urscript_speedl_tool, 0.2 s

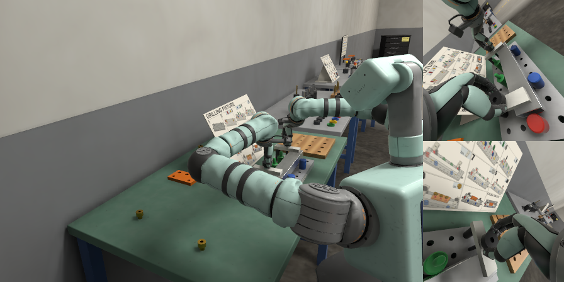R 309 473 1237, 0 100 0, -7 0 100, 26, tips 9 21 104, 21 59 105, 6 60 105. L 187 473 1032, 1 100 0, -19 0 -98, 25, tips 17 -21 104, 20 -58 105, 5 -59 105. Base. Camera 589, -1 34 94, 100 4 0

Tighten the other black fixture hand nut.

speedl(in_tool([0.002, 0.006, -0.001, 0.00, 0.00, 0.00]), a=5) # right
rq_move(221) # right
set_thumb([0.006, -0.001, -0.004]) # right
set_index([0.000, 0.000, 0.000]) # right
set_middle([0.000, 0.000, 0.000]) # right
speedl(in_tool([0.000, 0.000, 0.000, 0.00, 0.00, 0.00]), a=5) # left
rq_move(222) # left
set_thumb([-0.006, 0.001, 0.000]) # left
set_index([0.000, 0.000, 0.000]) # left
set_middle([0.000, 0.000, 0.000]) # left
set_base([0.000, 0.000, 0.00])
